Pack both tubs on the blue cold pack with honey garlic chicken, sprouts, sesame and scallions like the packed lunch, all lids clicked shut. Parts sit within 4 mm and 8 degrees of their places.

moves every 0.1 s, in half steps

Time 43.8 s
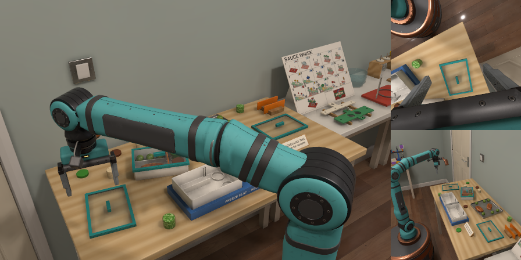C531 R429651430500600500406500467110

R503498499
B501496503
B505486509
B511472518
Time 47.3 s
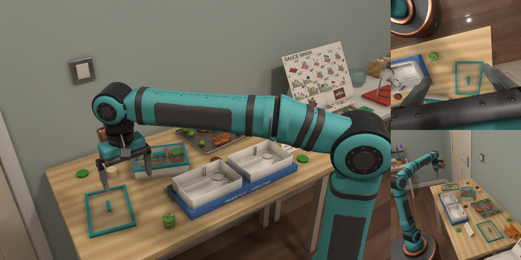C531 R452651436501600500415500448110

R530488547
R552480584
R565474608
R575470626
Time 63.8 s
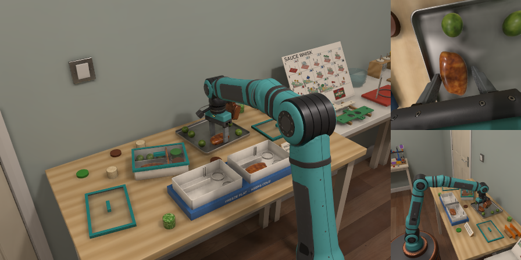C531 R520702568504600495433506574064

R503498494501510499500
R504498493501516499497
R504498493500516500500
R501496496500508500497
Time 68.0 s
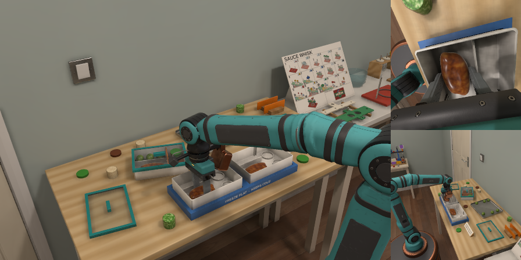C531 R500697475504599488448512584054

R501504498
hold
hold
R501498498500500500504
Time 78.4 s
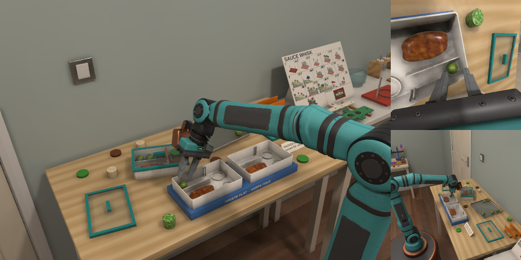C531 R485684485462589477424455454032

R508460584500532500506
R511488626500548500500
R513502652500558500500
R515508667502566501500
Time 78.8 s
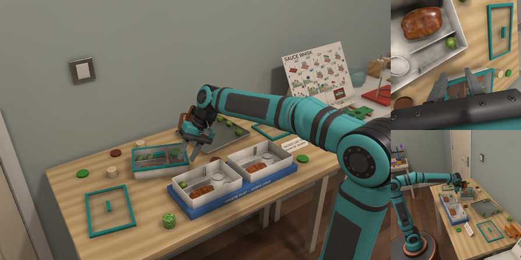C531 R487679503457589486415455474038

R517510673502568501500
R517510673502568500500
R518510673502568500500
R520508674502568500500
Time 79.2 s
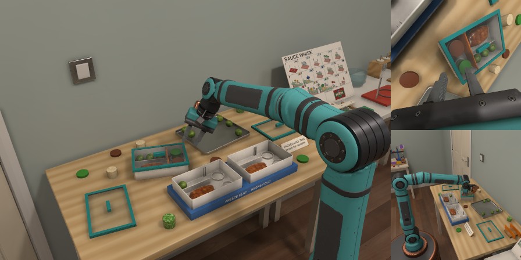C531 R490681533455589504411455509038

R521510673502568502500
R520514669502566502500
R520522659502562501500
R514534622502548499500
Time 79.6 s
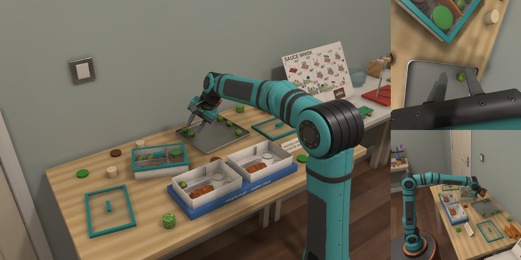C531 R493684562460589520421455542038

R510542578502532499500
R505534535
hold
hold
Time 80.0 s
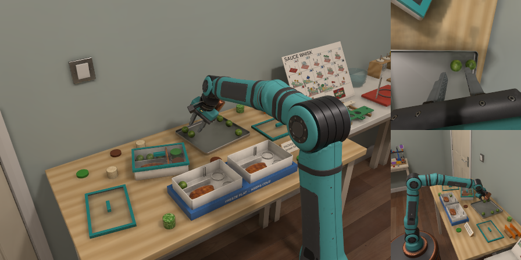C531 R494690573463589526428455552038

R500498500
hold
hold
hold
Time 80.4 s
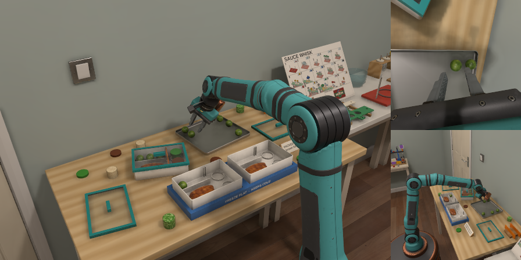C531 R494690573463589526428455552038

R494512502
R486528505
R480544510
R479546512
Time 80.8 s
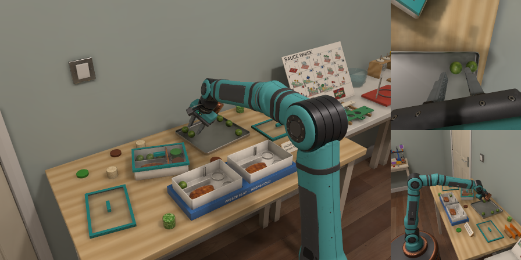C531 R492694574463589526428455552038

R484538512
R489528508
hold
R497504500
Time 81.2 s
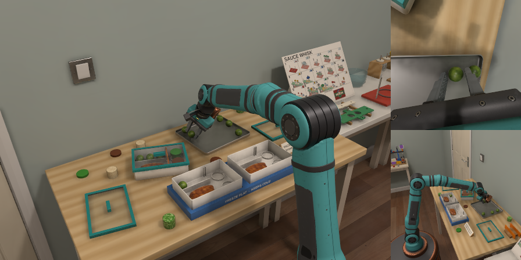C531 R490700576463589526428455552038

hold
hold
hold
R500498497500502500497
R500498497500502500496
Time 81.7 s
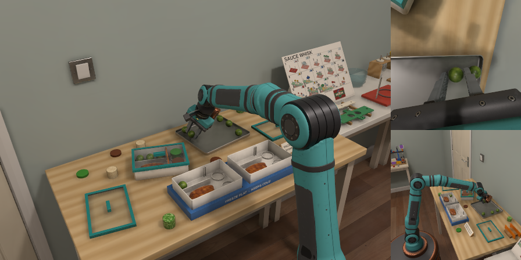C531 R490700576463589527428455553034

hold
R502496499500500500497
hold
hold
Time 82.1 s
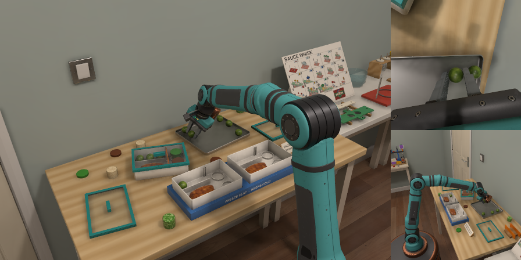C531 R490700576464589527428455553031

hold
R499498498501500502497
R499498498501500502496
hold
hold
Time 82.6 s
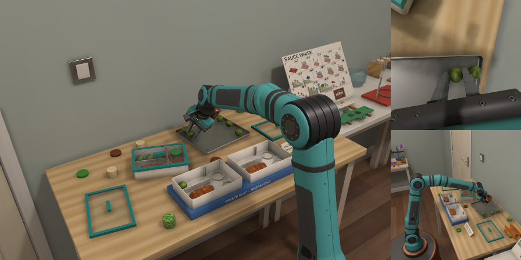C531 R490700576463589527428454553028

hold
R501470494500498500500
R501440482500494500500
R502410449502480499500
R501404408502466499500
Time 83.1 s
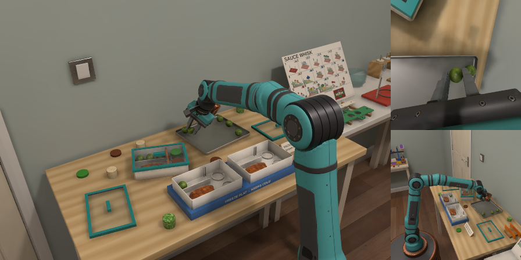C531 R490695574462589526427454551028

R500416372500450500500
R499436349500442500500
R500460337497436499500
R501474330499434498500
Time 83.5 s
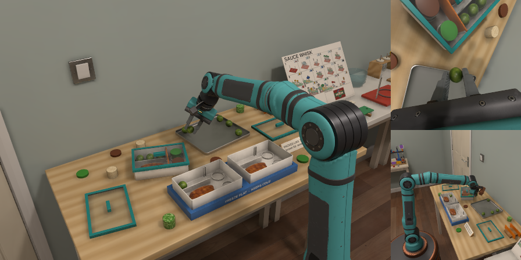C531 R490682553457589515416454528027

R504486329498434499500
R503492327498434500500
R504498327498434500500
R505498328498432500500
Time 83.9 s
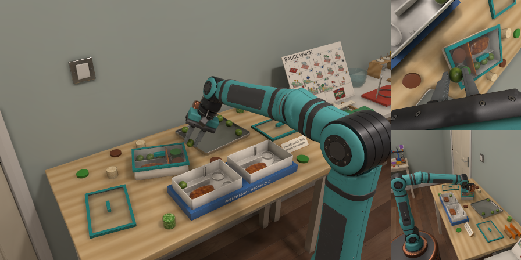C531 R490679521455589496411455490028

R507500332498434500500
R507500344498438500500
R506508376498452499500
R504514415498468499500
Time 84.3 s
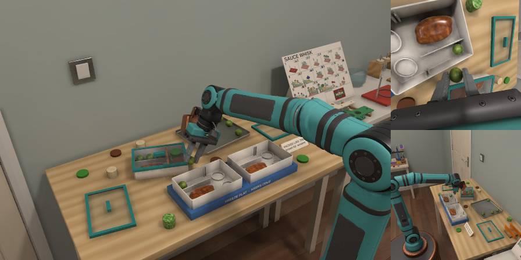C531 R491679494460589480421455459028

R503514454497482501500
hold
hold
R501498498500500500500
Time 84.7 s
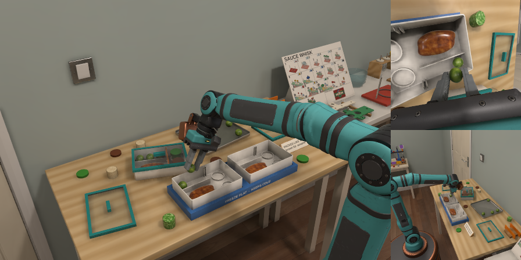C531 R491681488461589476424454453028

hold
R501502498
R501522498
R503544499500502500500
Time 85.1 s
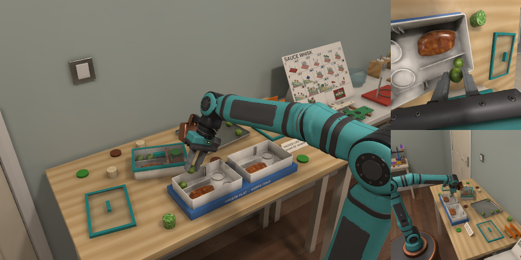C531 R491683488461589476424455453028

R502564501
R502568501
R501556498
R501536498
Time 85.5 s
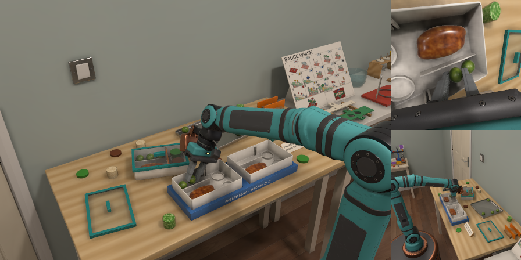C531 R491694489461589476424455454028

R501516498
R501504498
hold
hold
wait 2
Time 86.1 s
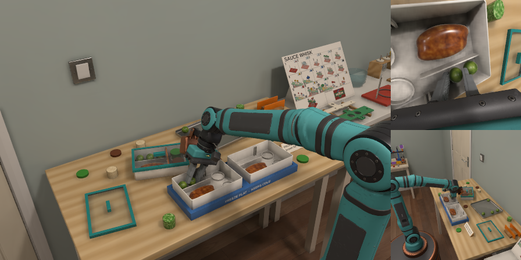C531 R491696489461589476424455454028

R501498498502500501505
hold
hold
hold
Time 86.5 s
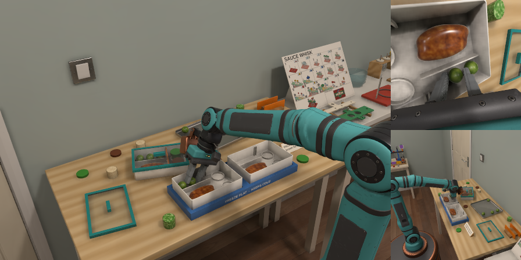C531 R491696488461589477424455454033

hold
hold
hold
R510474503
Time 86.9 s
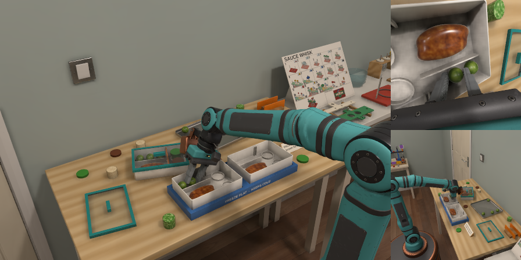C531 R491696489461589477424455454033

R515448507
R516416508
R508408510500502500500
R500424531500512500500
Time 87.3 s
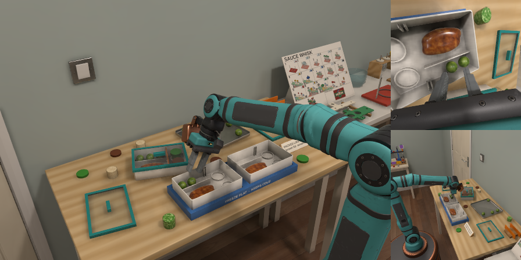C531 R493683490461589477423455454033

R493452561500526500505
R491482603500542500500
R488498634500554500500
R489506653500562500500
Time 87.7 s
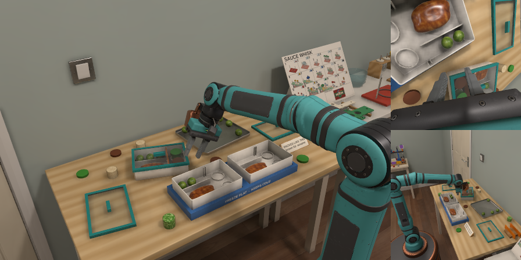C531 R492679508457589487415455475038

R489508659500566500500
R489508660500566500500
R489508660502566500500
R489508660502568500500
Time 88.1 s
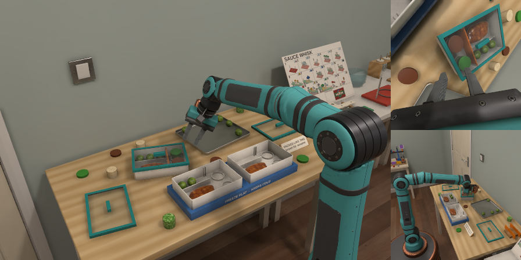C531 R490681536455589504411455509038

R488508661502568500500
R490508661502568500500
R490510660502566501500
R491514655503564501500
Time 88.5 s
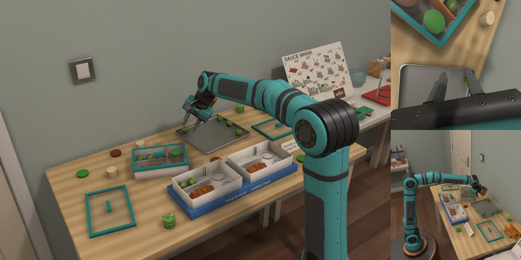C531 R488683563460589521422455543038

R494522643503560501500
R495534608503546501500
R498542568503530500500
R499532530
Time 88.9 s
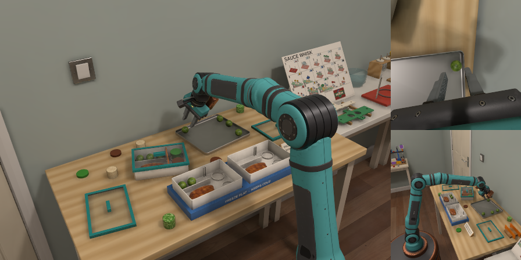C531 R487689581467589531435455561038

R500514508500506500500
R500502500
hold
hold
R496512504
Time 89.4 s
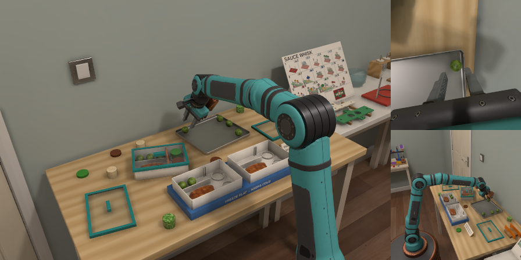C531 R487690582467589531436455562038

R490528510
R484544515
R481546515
R486538511503500500500
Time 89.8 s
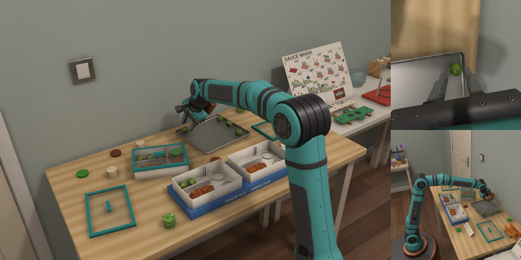C531 R485696584468589531436455562038

R489526508
R496514504
hold
hold
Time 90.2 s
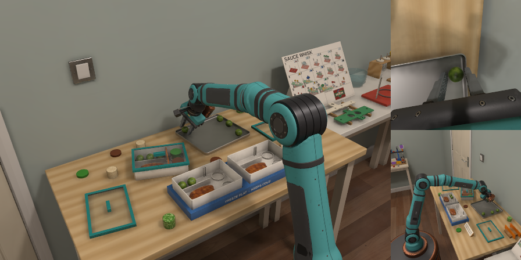C531 R483700586468589532436454562038

hold
R500496497500500500497
hold
hold
hold
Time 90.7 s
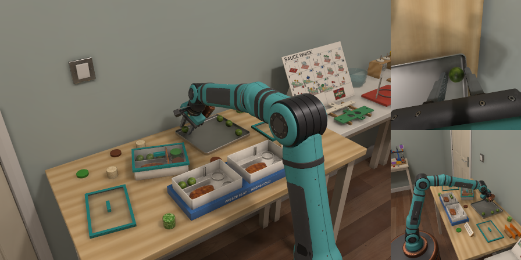C531 R483700585468589532436454562038

hold
R500498500500500500497
hold
R501498499500500500497
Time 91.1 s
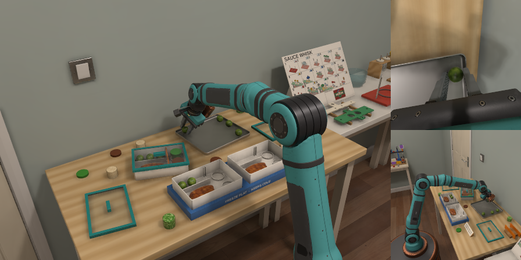C531 R483700586468589532436454562032

hold
hold
hold
hold
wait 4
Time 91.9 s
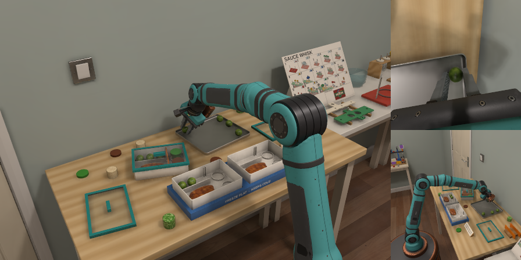C531 R483700585468589532436454562029

R502468493500498500500
R503438480500492500500
R508406445500478500500
R516402403500460500500
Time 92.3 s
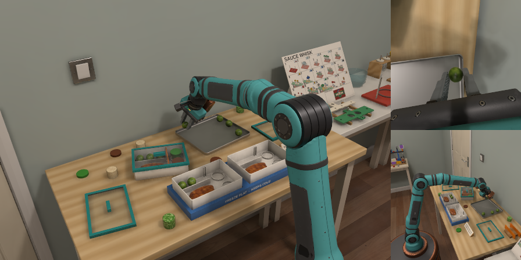C531 R484690581466589530432455557029

R521416364500444500500
R528438340500434500500
R528462330500430500500
R529476324498428501500
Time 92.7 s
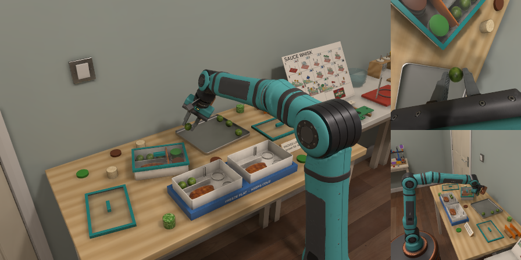C531 R488680554457589515415454527029

R530488321497428499500
R533494320498426499500
R533498321498426498500
R534498320498426500500
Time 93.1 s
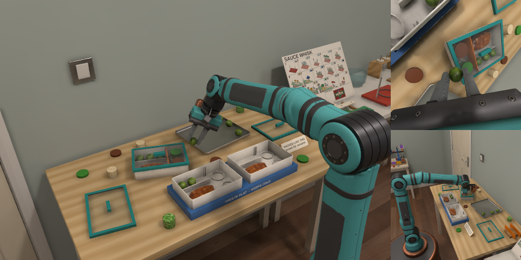C531 R494679524455589496411455490029

R533500326498428500500
R535502336498432500500
R527508370498446499500
R519512409498462499500
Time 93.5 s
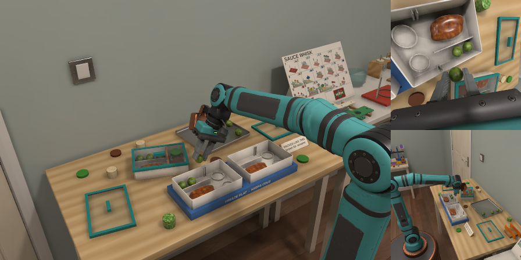C531 R498679500459589481420455460029

R511512452498480499500
R506508478
hold
hold
hold
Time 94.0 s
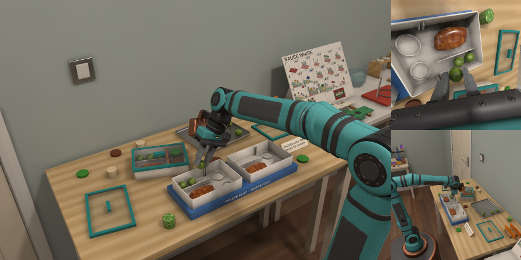C531 R500681494461589477424455454029

R503522499500498500500
R503546499
R503568499
R501570498
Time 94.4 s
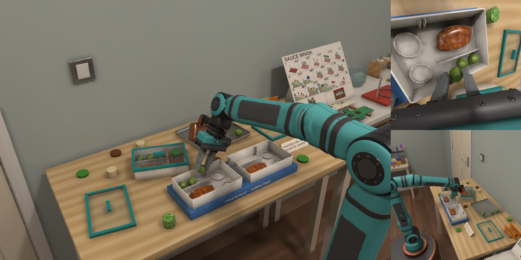C531 R500687494461589476424455453029

R501554498
R501536498
hold
R501504498
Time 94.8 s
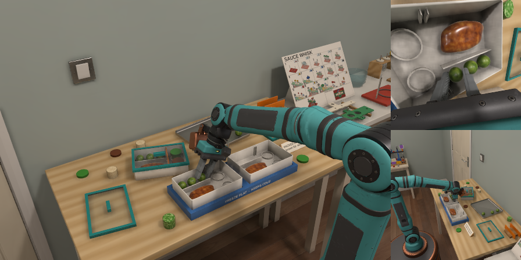C531 R500695494461589476424455453029

hold
R501498498
hold
R501498498500500500504
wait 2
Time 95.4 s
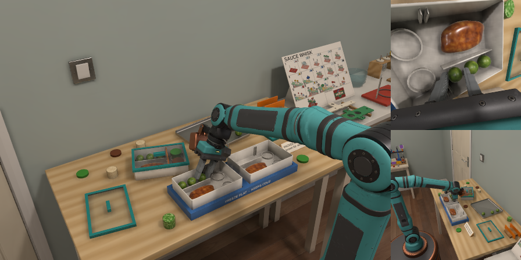C531 R500695494461589476424455453033

hold
hold
hold
hold
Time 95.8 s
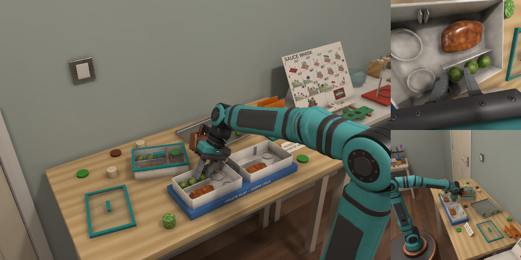C531 R500695494461589476424455453033

R510472504
R515446507
R515416509
R513408510
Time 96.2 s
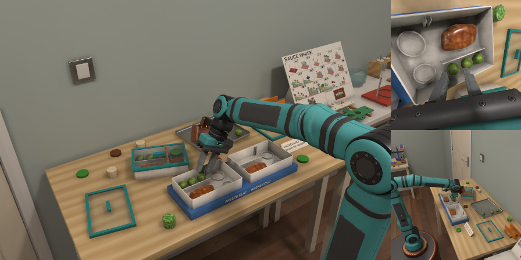C531 R502686495461589476424455453033

R521426534
R534456563500500500504
R553486601
R564502624
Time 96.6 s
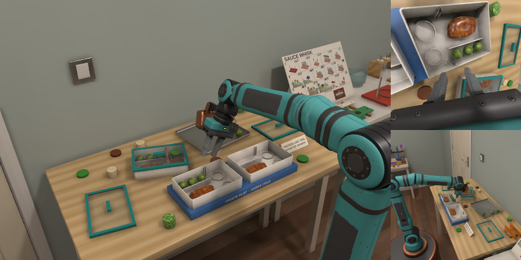C531 R508679507461589476424455453037

R573506637
R575508641
R575508641
R575508641
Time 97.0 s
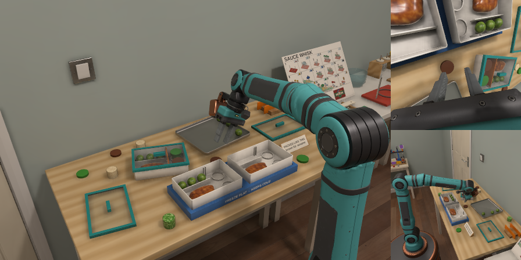C531 R520680531461589476424454453037

R575508641
R575510641
R574510642
R573510641
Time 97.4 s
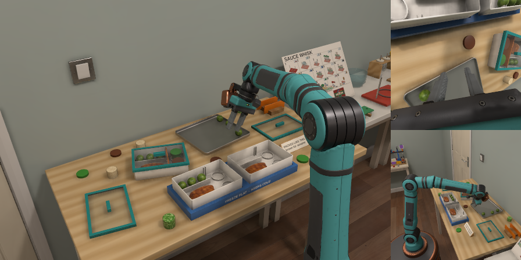C531 R533682556461589476424454453037

R572514638
R568520626
R552534595
R531542559
